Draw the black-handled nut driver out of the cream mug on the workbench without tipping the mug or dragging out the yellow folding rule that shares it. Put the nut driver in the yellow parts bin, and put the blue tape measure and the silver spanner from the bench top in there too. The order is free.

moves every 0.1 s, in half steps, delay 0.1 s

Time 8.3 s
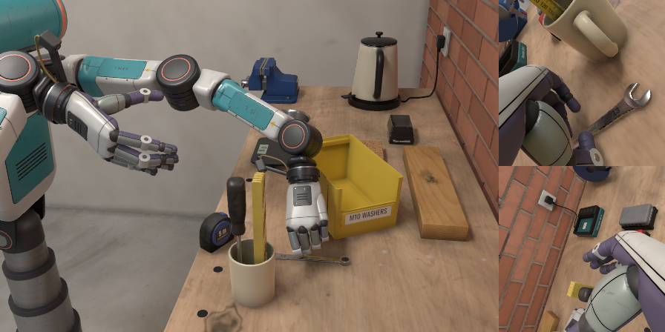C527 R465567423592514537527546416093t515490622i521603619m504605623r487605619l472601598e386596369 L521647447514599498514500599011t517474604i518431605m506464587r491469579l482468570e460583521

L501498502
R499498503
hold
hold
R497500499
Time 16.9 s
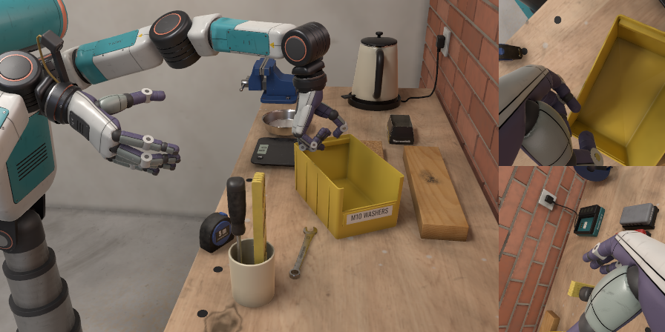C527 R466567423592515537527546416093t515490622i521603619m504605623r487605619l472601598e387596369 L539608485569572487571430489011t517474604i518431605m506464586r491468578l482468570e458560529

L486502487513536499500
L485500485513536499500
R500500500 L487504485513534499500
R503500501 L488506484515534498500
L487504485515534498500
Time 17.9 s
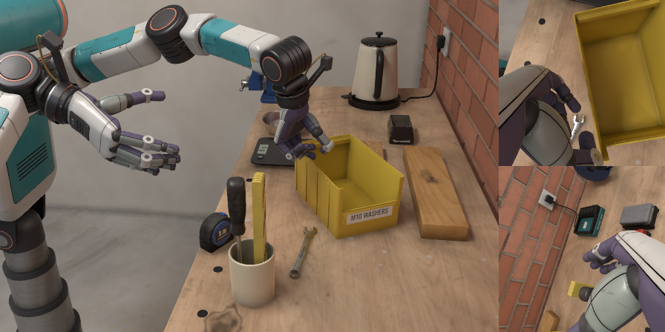C527 R465567423592515537527546416093t515490622i521603619m504605623r487605619l472601598e387596369 L532611475555576466541440431011t517474604i518431605m506464586r491468578l482468570e457557528

L487508480513534499500
L487508482515534498500
L488508484515534498500
L490506483515534498500e492490491
L490508483513536499500
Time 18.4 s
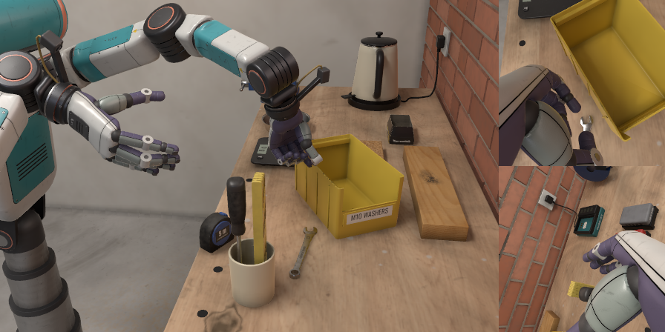C527 R465567423592515537527546416093t515490622i521603619m504605623r487605619l472601598e387596369 L528613470543581460514451414011t517474604i518431605m506464586r491468578l482468570e456556526

L487508482513536499500
L488510484513534499500e504510503
R498498501 L488508484512534498500e506512503
L490510483512534498500
L491510480515534498500
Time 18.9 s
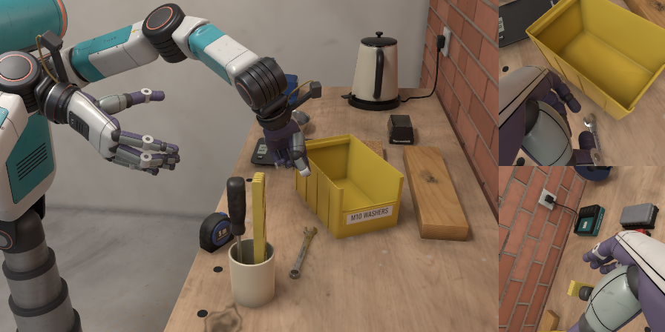C527 R465567424592515538527546416093t515490622i521603619m504605623r487605619l472601598e387596369 L524616466530586459484462409011t517474604i518431605m506464586r491468578l482468570e456556526

L490512478515536498500
L492514482515536498500
L493514488513534499500
L494514490513534499500
L497512490512534498500
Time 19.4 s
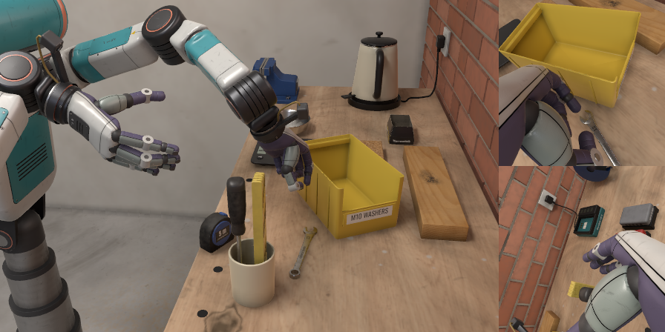C527 R465567423592515537527546416093t515490622i521603619m504605623r487605619l472601598e387596369 L522620461518591463454475415011t517474604i518431605m506464586r491468578l482468570e456557524

L497514490513534499500
L498516492515534498500
L498518492515534498500e504512507
L498520492512534498500e509518511
L501522493512534498500e508518509
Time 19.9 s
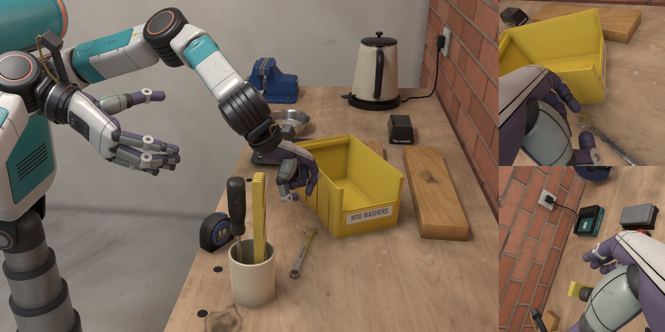C527 R465567423592515537527546416093t515490622i521603619m504605623r487605619l472601598e387596369 L521624458509595472428487432011t517474604i518431605m506464586r491468578l482468570e457559524

L499522494513536499500
L498522492513536499500
L500522496515534498500
L500524496515534498500
L500524496513534499500
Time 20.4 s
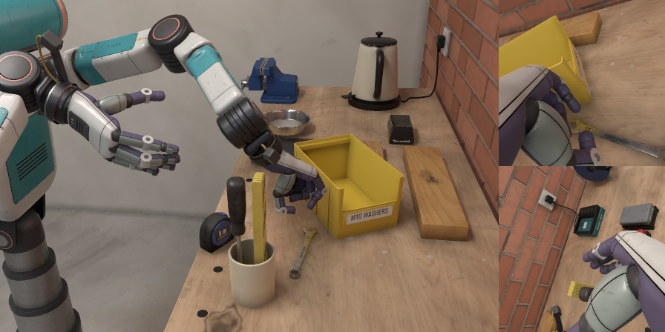C527 R465567423592515537527546416093t515490622i521603619m504605623r487605619l472601598e387596369 L521631457503598483409495458011t517474604i518431605m506464586r491468578l482468570e458562526

L500524496513534499500e507520508
L501524497512536498500e510524513
L503526496512536498500e509524509
L503522498515534498500
L503522496515534498500
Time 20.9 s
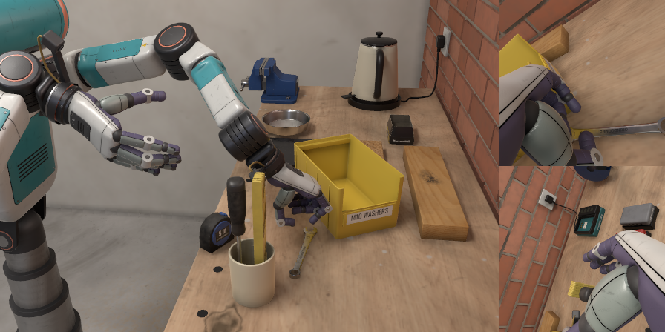C527 R466567423592515537527546416093t515490622i521603619m504605623r487605619l472601598e387596369 L521638456500600495401500490011t517474604i518431605m506464586r491468578l482468570e460567528

L504522495512534498500
L504522500512532498500
L504518503511528499500
L501512502509524500500
L500512500509520500500
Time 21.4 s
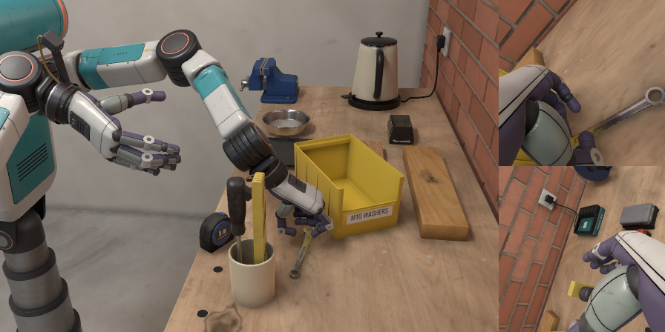C527 R466567423592515537527546416093t515490622i521603619m504605623r487605619l472601598e387596369 L522644456502600508402501521011t517474604i518431605m506464586r491468578l482468570e460571528

L500508500504512500500
hold
L499498498500500500500
hold
hold
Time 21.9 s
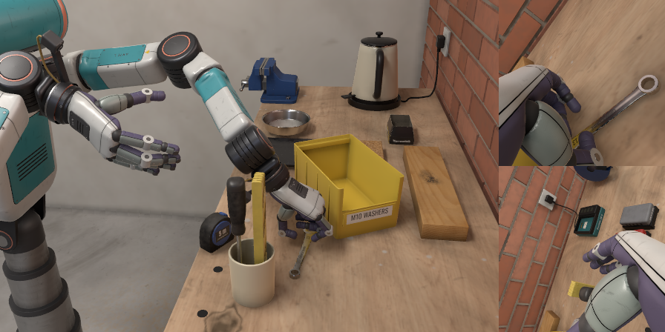C527 R466567423592515537527546416093t515490622i521603619m504605623r487605619l472601598e387596369 L522646456504599512405500530011t517474604i518431605m506464586r491468578l482468570e461572528

L498512501
L498530501
L500534500e504534500
L500526500e505534504
L499514503
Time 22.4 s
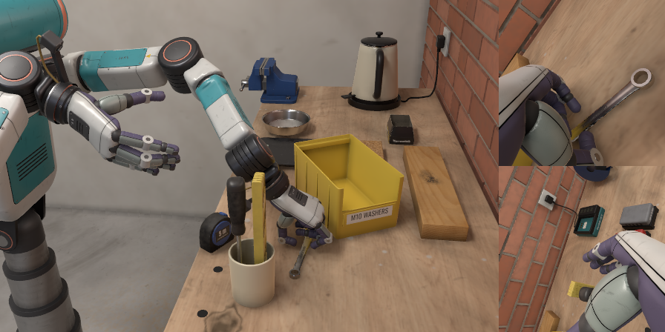C527 R465567423592515537527546416093t515490622i521603619m504605623r487605619l472601598e387596369 L522651456503599512405500530011t517474604i518431605m506464586r491468578l482468570e461576528

L498504501
hold
L498504501
L499502498t500499500
L499502498t500496499i500503500
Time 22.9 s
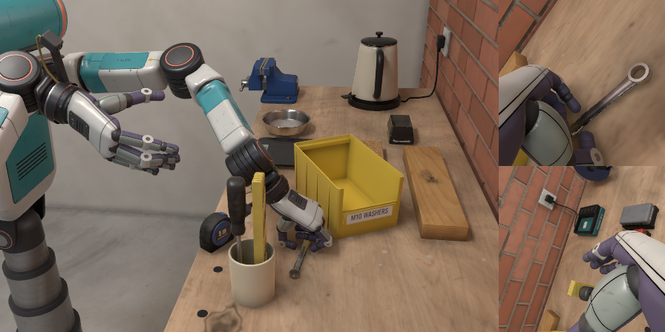C527 R465567423592515537527546416093t515490622i521603619m504605623r487605619l472601598e387596369 L522652456504599511405500530011t517474604i518432605m506464586r491468578l482468570e461578528

Lt500495500i500504500
Li500504500
Lt500497500i500504500
L497502502i500504500
Lt500498500i500504500
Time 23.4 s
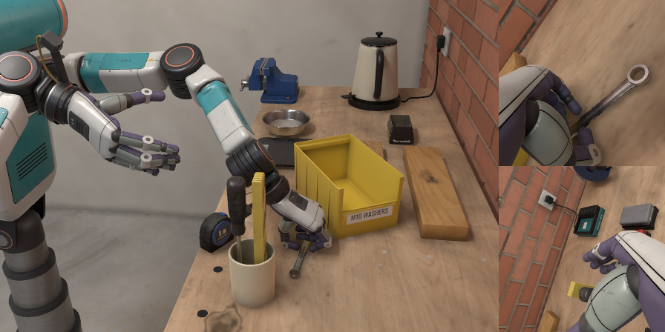C527 R465567423592515537527546416093t515490622i521603619m504605623r487605619l472601598e387596369 L523653456504599511405500530004t517469604i518436604m506464586r491468578l482468570e461578528

Lt500498500i500504500
Lt500497500i500504500
Lt500497500i500504499
Lt500497500i501504499
Lt500500499i500501499
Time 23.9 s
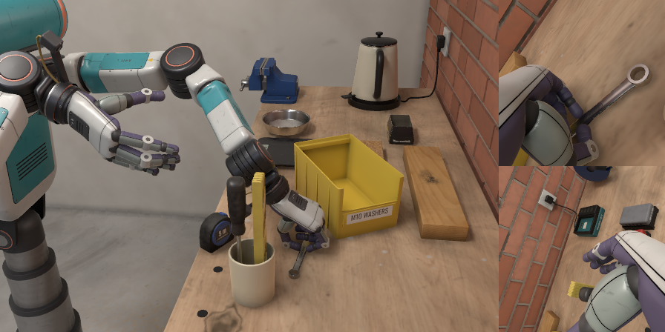C527 R465567423592515537527546416093t515490622i521603619m504605623r487605619l472601598e387596369 L522653456504599512405500530000t517465604i519441604m506464586r491468578l482468570e461578528

Lt501498498i501503498m501501498r500501497l501500499
L500498500m501502496r500501496l501501496
L500492500t501497498i501504498r500501496
R498498501 L498484501t500497499m500502496r500501496l501501496
L498478501i500504499m500501496r500501496l501500497
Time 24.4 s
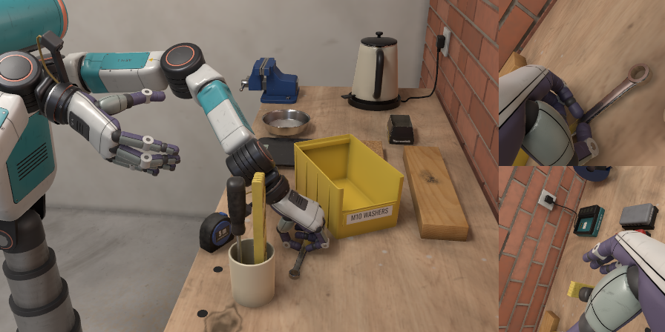C527 R465567423592515537527546416093t515490622i521603619m504605623r487605619l472601598e387596369 L522652456503599512405500530000t518464603i519442603m507466583r492469575l482469566e461578528

R501500502 L501474502t499496498i500505498m500501496r500501496l501500497
R501500502 L502470503t500495497i501506497m500501496r500501496l501500497
L501466502t500494497i502507497m500501496r500501496l501500496
L500468500i502507496m500501496r500501496l501500496
L500478500i501507496m500501496r500501496l501500497
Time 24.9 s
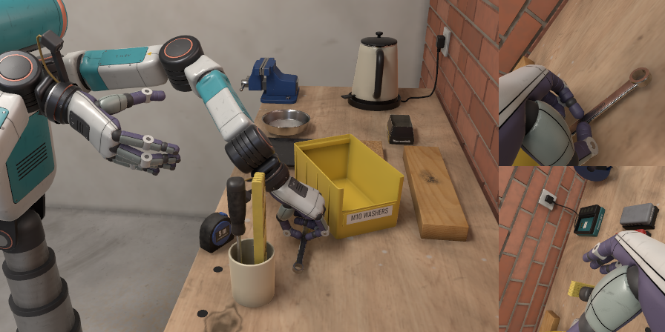C527 R466567423592515537527546416093t515490622i521603619m504605623r487605619l472601598e387596369 L522645456504599512405500530000t518463604i520442604m507467576r492471569l483469561e461574529

Lm500501496r500500496l501500497
L497498499
Lm500500497r500500497l500500499
hold
hold
Lm500499499r500500497
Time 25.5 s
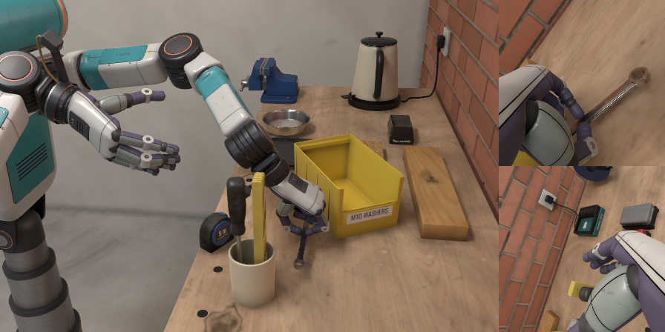C527 R465567423592515537527546416093t515490622i521603619m504605623r487605619l472601598e387596369 L522643456503599512405500530000t518464604i519442604m507468571r492472565l483469557e461573530

L496498497
hold
hold
hold
R498498501
L501492502
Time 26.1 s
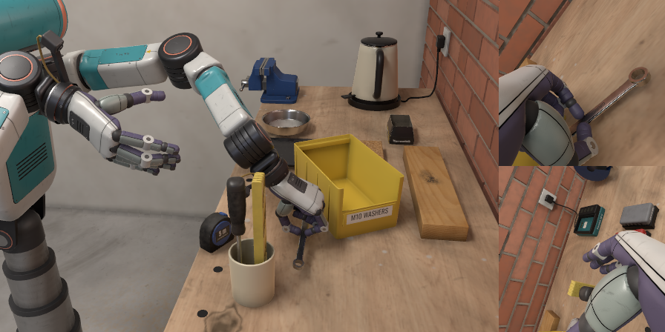C527 R465567424592515538527546416093t515490622i521603619m504605623r487605619l472601598e387596369 L522643456503599512404500530000t518464604i519442604m507467570r492472564l483469557e461572530

L499472503
L498446505498498501500
L499424510497496504500
L501412522498494508500
L506408536496492509500
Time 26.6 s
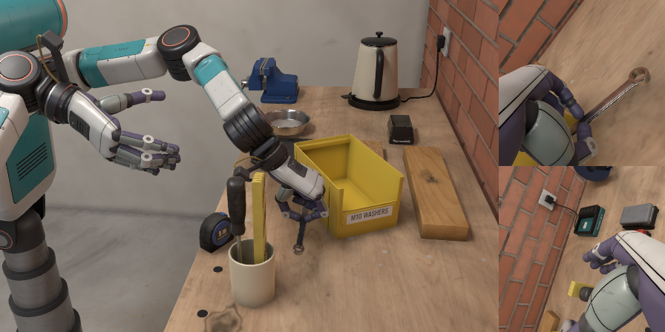C527 R466567423592514537527546416093t515490622i521603619m504605623r487605619l472601598e387596369 L522633457502599511404499529000t518464604i519442604m507467570r492472564l483469557e461567532

L514410549495490512500
L527422560496488514500
L541440569494486515500
L554464575493486516500
L559488581494486515500
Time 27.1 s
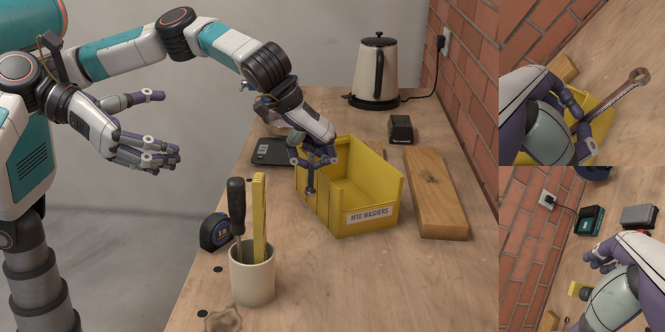C527 R466567423592515537527546416093t515490622i521603619m504605623r487605619l472601598e387596369 L528611470490599506402489519000t518464604i519442604m507467570r492472564l483469556e460559540

L558512582497490511500
L553530578498492508500
L540550567498494505500
L527568552
L516582532500498500500
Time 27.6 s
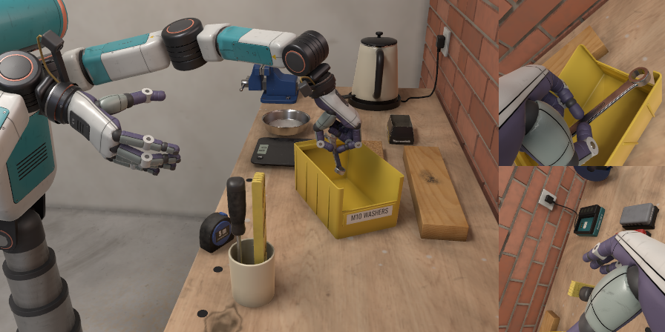C527 R466567423592515537527546416093t515490622i521603619m504605623r487605619l472601598e387596369 L542616491479598501403479511000t518464604i519442604m507467570r492472564l483469556e462567543

L508586518
L502582508500500500500
R503500501 L503574505
L499560503
L498546501
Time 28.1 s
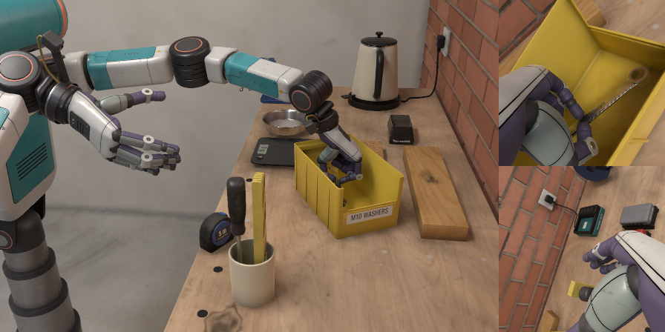C527 R466567423592515537527546416093t515490622i521603619m504605623r487605619l472601598e387596369 L545638496479598501403479510000t518464604i519442604m507467570r492472564l483469556e463579546

L500536500
L500532500
L499526498
L498518497
L499508498
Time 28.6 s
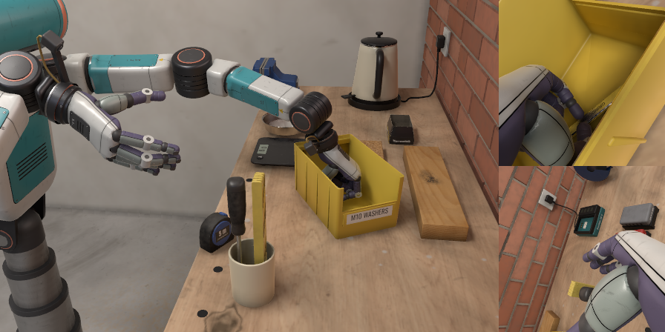C527 R466567423592515537527546416093t515490622i521603619m504605623r487605619l472601598e387596369 L545649496479598501403479510000t518464604i519442604m507467570r492472564l483469556e464584545

hold
L498498501t499494496
hold
hold
R495502480496504505500 Lt499496498i501505497r500500499
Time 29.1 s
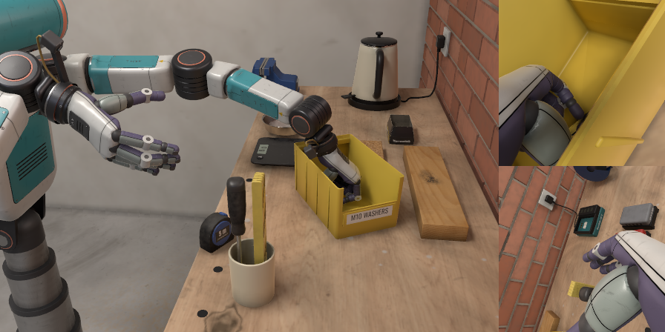C527 R465567423592515537527546416093t515490622i521603619m504605623r487605619l472601598e387596369 L545650496479598501403479510000t518463604i519442604m507467570r492472564l483469556e464585545

R492504457490506510500 Lt500499499i500501499r500500499
R488504438483510514500 Lt500501500i500499500r499500500
R489506424479512519500 L500500500r499500500
R491510414478514522500 L502500499t500502500i500499500r500500499
R491510406476514523500 Lt500502500i499498500m500500501r500500501l500500501
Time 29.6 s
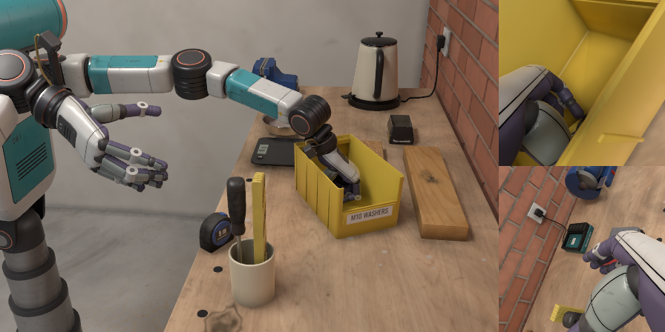C527 R464569411591528529517539409093t515490622i521603619m504605623r487605619l472601598e378592366 L544650496479598501403479510000t518464604i519442604m507467570r492472564l483469557e463585545

R493510405475514521500 Lt500505501i499495501m500499508r500499505l500500502
R496512406475516521500 L498500501500498500500t500507502i499492501m500499511r500499506l500500509
R497514410476516523500 Lt500505501m500499506r499497507l500500506
R497512412476514523500 Lt499503499m500500506r499499504l500499506
R493510419477514520500 Lm499499505r499499503
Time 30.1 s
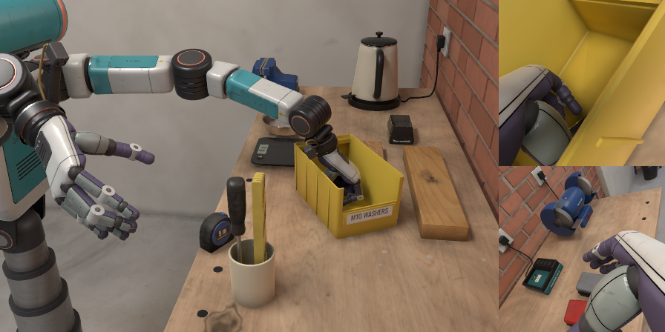C527 R462574384585551508497519402093t515490622i521603619m504605623r487605619l472602598e366588364 L544650496479598501403479510006t518471606i518434605m507466579r492470571l482469563e464585545

R491508427480512518500 Lm499497507r500499503
R491508443485510515500 Lm500499503r500499503l500499502
R493506458490508510500 Lm500499503r500499503l500499502
R496502477493504504500 Lm500499502r500500503l500499505
hold
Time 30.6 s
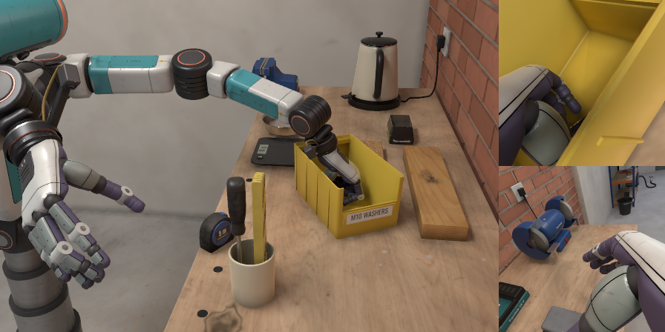C527 R459577366576564490486502401093t515490622i521603619m504605623r487605619l472602598e362586364 L544650496479598501403479509008t517472604i518433605m506465585r491469576l482468566e464585545

hold
hold
Ll500500501
hold
hold
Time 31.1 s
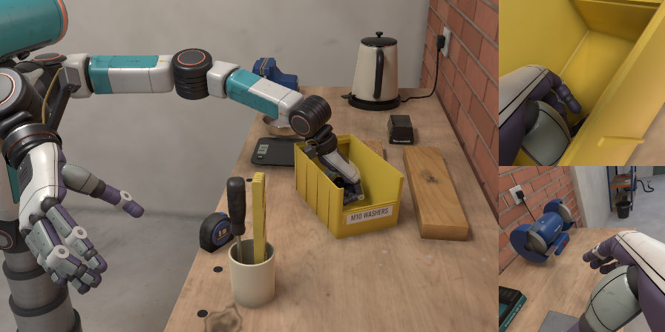C527 R459577365576564489486500401093t515490622i521603619m504605623r487605619l472602598e362586364 L545650496479598501403479509009t517472604i518433605m506464587r491469578l482468570e464585545

hold
L500498500
R503500501 L501500502
L499498503
L499494503
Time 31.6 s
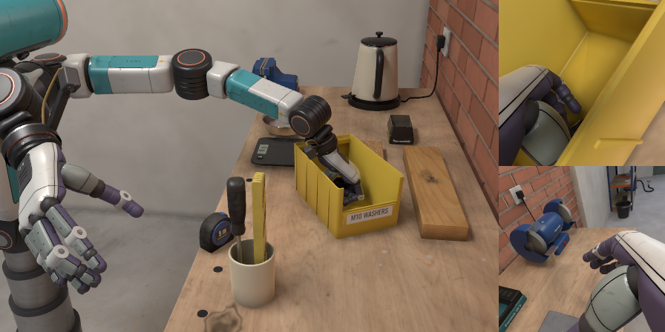C527 R459577365576564489486500401093t515490622i521603619m504605623r487605619l472602598e362586364 L545650496479598501403479509009t517472604i518433605m506464587r491469578l482468570e464585545

L500492500
L499494498
L499494498
L499488498
L499470498
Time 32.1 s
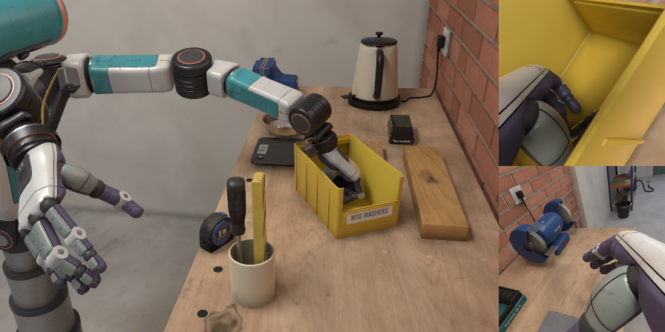C527 R459577365576564489486500401093t515490622i521603619m504605623r487605619l472602598e362586364 L545649496479598501403479509009t517472604i518433605m506464587r491469578l482468570e464584545

L498448501497498499500
L497428504492490493500
L495416503487480489500e491444546
L490408503483472486500e490438547
R498498501 L488404500482470485500e483442548
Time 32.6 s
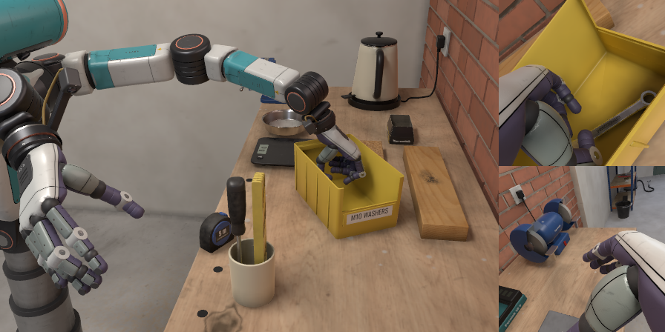C527 R459577365576564489486500401093t515490622i521603619m504605623r487605619l472602598e362586364 L544634496484598494401484503009t517472604i518433605m506464587r491469578l482468570e463575551

R502500499 L484408493481472483500e484444541
L474412487480472484500
R497498499 L458426478481472486500
R497498499 L446440469482472485500
L439456461482470485500
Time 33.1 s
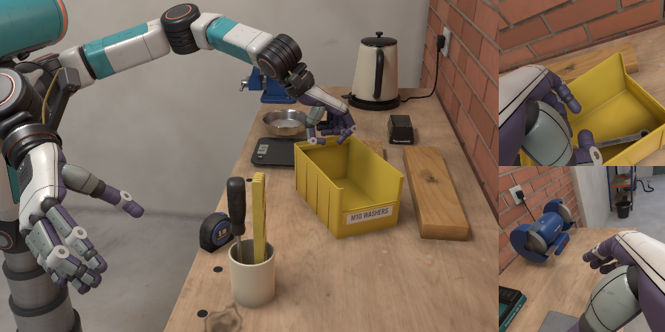C527 R459577365576564489486500401093t515490622i521603619m504605623r487605619l472602598e362586364 L539610492503597474403497478009t517472604i518433605m506464587r491469578l482468570e458560562

L435468454481470486500
L431478447481470486500
L429482439481472486500
L427484431480472484500
L425488427481470483500
